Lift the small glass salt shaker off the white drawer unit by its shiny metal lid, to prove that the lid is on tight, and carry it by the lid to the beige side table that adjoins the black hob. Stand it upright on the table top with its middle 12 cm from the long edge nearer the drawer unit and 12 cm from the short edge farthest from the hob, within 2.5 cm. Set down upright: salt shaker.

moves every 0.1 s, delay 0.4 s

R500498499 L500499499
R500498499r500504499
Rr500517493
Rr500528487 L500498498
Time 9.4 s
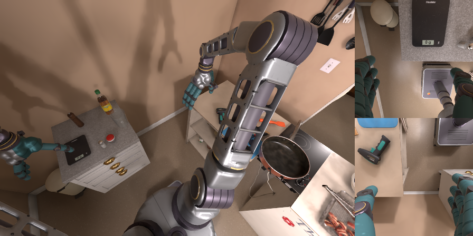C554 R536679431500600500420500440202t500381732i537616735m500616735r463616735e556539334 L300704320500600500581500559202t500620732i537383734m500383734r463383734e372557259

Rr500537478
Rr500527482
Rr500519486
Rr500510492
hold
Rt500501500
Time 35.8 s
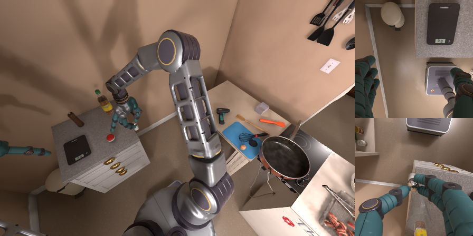C554 R418706395499600500429499429022t500472731i537512734m500523734r463642724e503553354 L283686307500600500581500559202t500620732i537383734m500383734r463383734e370555250

R550499528500502499500
R550498527500503499500
R550498528
R550498528500502499500
R550499527500502499500
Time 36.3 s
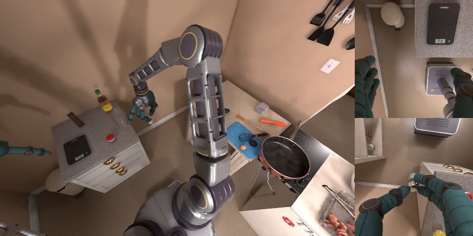C554 R444706411499600500427499432022t500472731i537512734m500523734r463642724e519552355 L283686307500600500581500559202t500620732i537383734m500383734r463383734e369555250

R550499527501502499500
R549498528501502499500
R549498527501502499500
R550499527501502499500
R550499527501502500500
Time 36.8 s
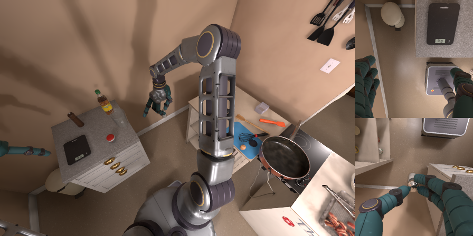C554 R470706426499600499425499434022t500472731i537512734m500523734r463642724e531553357 L283686307500600500581500559202t500620732i537383734m500383734r463383734e369555250

R550498527501503500500
R549498527
R549498527501502499500
R549499527501502499500
R549499527501502499500
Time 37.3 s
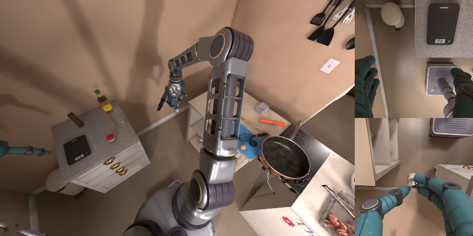C554 R496706442499600499423499437022t500472731i537512734m500523734r463642724e542557359 L283686307500600500581500559202t500620732i537383734m500383734r463383734e369555250

R550499526501502499500
R549498527501502499500
R549500527501502499500
R549503527
R546506525
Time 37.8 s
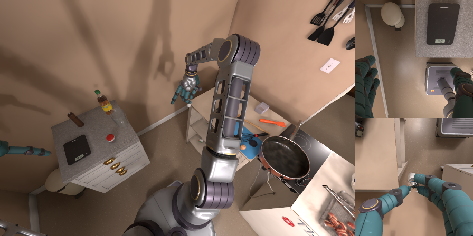C554 R523706457499600499420498439022t500472731i537512734m500523734r463642724e551565364 L283686307500600500581500559202t500620732i537383734m500383734r463383734e369555250

R541508522
R535511519
R529513515
R521515511
R514515507
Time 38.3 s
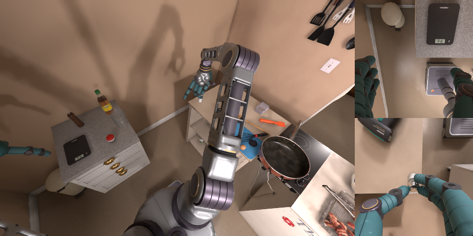C554 R548708472499600498419498441022t500472731i537512734m500523734r463642724e558578371 L283686307500600500581500559202t500620732i537383734m500383734r463383734e369555250

R508513504
R504510502
R501505500
R500501499
hold
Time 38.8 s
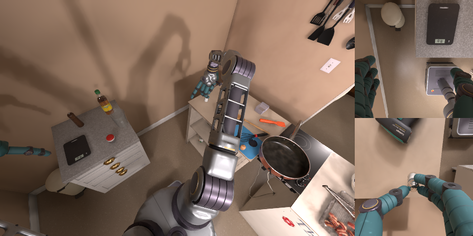C554 R561717480499600498419498441022t500472731i537512734m500523734r463642724e561590376 L282686307500600500581500559202t500620732i537383734m500383734r463383734e368555249

hold
Ri500495498m500491497r500499500
hold
Rr500498501
R498497497r500494504
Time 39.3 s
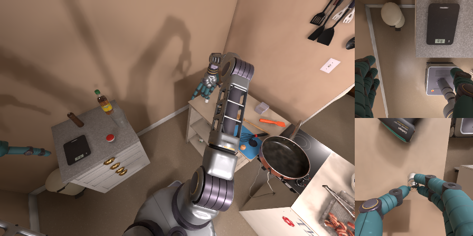C554 R562720481500600500419499441022t500472731i537512734m500523734r463642724e561590377 L282686307500600500581500559202t500620732i537383734m500383734r463383734e369555250

hold
hold
Rr500500499
hold
Rt500508498r500500499
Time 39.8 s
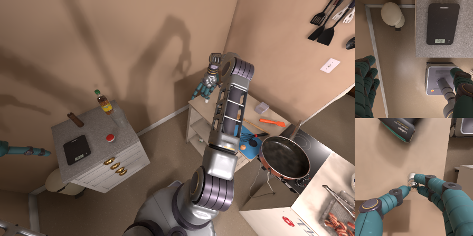C554 R561720480500600500419499441022t500472731i537512734m500523734r463638727e561590376 L282686307500600500581500559202t500620732i537383734m500383734r463383734e368555250

R499499498r500495503
R499501498r500492504
R500503498
R500503499
R500503499r500497501
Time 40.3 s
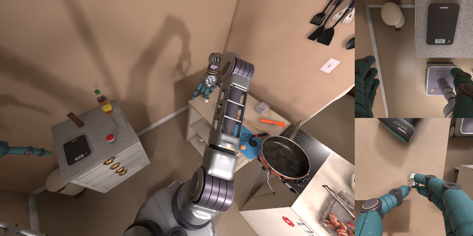C554 R561720480500600500419500441022t500472731i537512734m500523734r463635727e561590377 L282686307500600500581500559202t500620732i537383734m500383734r463383734e369555250

R500503498
R500503498r500497501
R500502498
R499502499
R500502499
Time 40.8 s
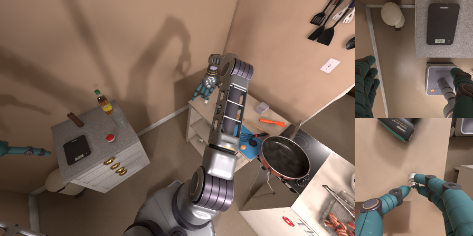C554 R561723480500600499419499441022t500472732i537512734m500523734r463626732e561592377 L282686307500600500581500559202t500620732i537383734m500383734r463383734e369555250

R500503498
R500503498
R499503498
R499502498
R499497498
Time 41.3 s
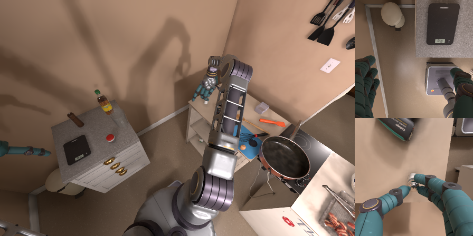C554 R561726480500600499419499441022t500472732i537512734m500523734r463624732e561593378 L282686307500600500581500559202t500620732i537383734m500383734r463383734e369555250

hold
hold
hold
hold
hold
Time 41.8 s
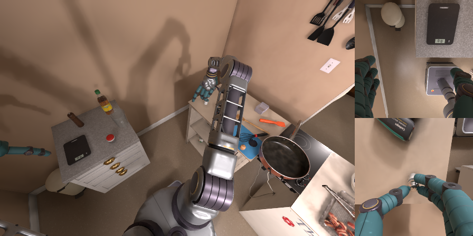C554 R561727480500600500419500441022t500472732i537512734m500522734r463624732e561593378 L282686307500600500581500559202t500620732i537383734m500383734r463383734e369555250

Rt500506498i500497499m500494498
Rt500501500i500499500m500499500
Rt500499500i500501500m500501500
Rt500498500i500501500m500501500
Rt500498500i500502500m500502500
Rt500497500i500503500m500502500
Rt500493500i500510500m500507500r500511494
Rt500488500i500518499m500512500r500522488
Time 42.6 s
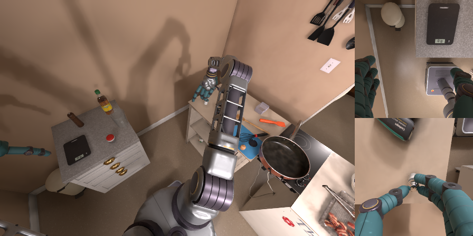C554 R561727480500600500419500441025t500471732i537513735m500524735r463624732e561593378 L282686307500600500581500559202t500620732i537383734m500383734r463383734e369555250

Rt500491500i500520500m500510500r500522487
Rt500496500i500514500r500521486
Rt500501500r500517488
Ri500502500r500513491
R500497498r500509493
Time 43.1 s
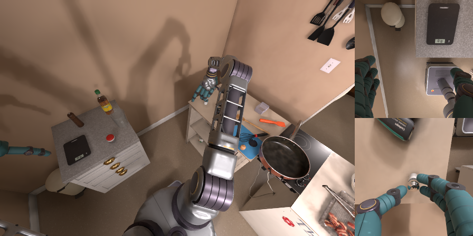C554 R561727480500600500419499441043t500462732i537526734m500533735r463639724e561593378 L282686307500600500581500559202t500620732i537383734m500383734r463383734e369555250

R500492498r500505496
R500485499
R500477499
R500471498
R500464498
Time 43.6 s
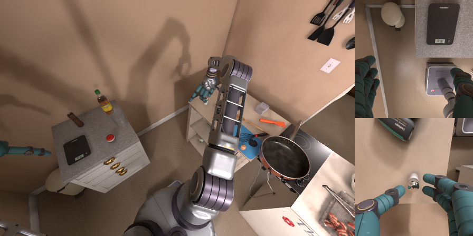C554 R561727480500600500419499441047t500461732i537536734m500537735r463662709e561593378 L282686307500600500581500559202t500620732i537383734m500383734r463383734e369555250

R500462498
R500465499
R500473499
R499481499
R499487498
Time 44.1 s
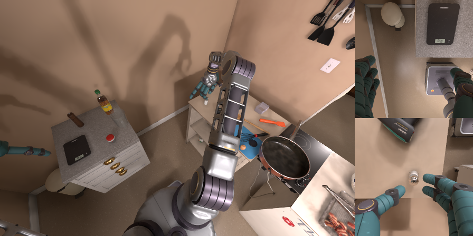C554 R561713480500600500419500441047t500461732i537536734m500537735r463664707e561585374 L282686307500600500581500559202t500620732i537383734m500383734r463383734e369555250

R499492498
hold
hold
R500498499
hold
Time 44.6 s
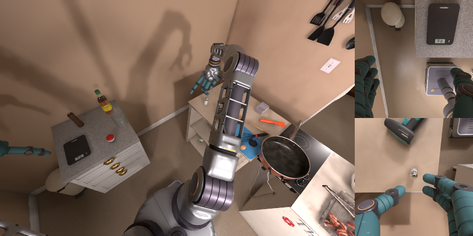C554 R561702480500600500419500441047t500461732i537536734m500537735r463664707e560582373 L283686307500600500581500559202t500620732i537383734m500383734r463383734e369555250

hold
hold
hold
hold
hold
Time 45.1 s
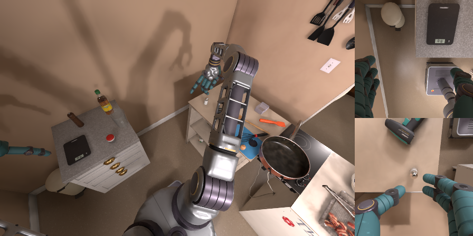C554 R562702481500600500419499441047t500461732i537536734m500537735r463664707e560582373 L283686307500600500581500559202t500620732i537383734m500383734r463383734e369555250

hold
hold
hold
hold
hold
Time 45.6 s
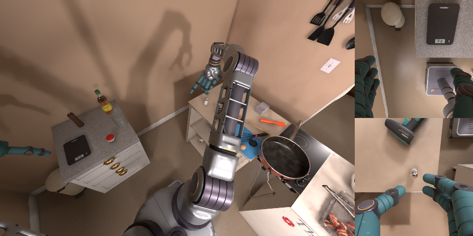C554 R561702480500600500419500441047t500461732i537536734m500537735r463664707e560582373 L283686307500600500581500559202t500620732i537383734m500383734r463383734e369555250

hold
hold
hold
hold
hold
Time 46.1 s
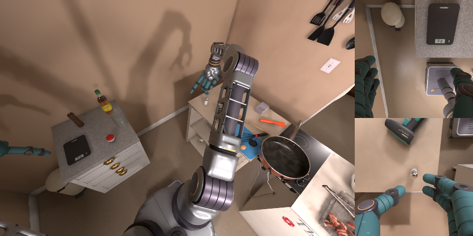C554 R561702480500600500419500441047t500461732i537536734m500537735r463664707e560582373 L282686307500600500581500559202t500620732i537383734m500383734r463383734e369555250

done
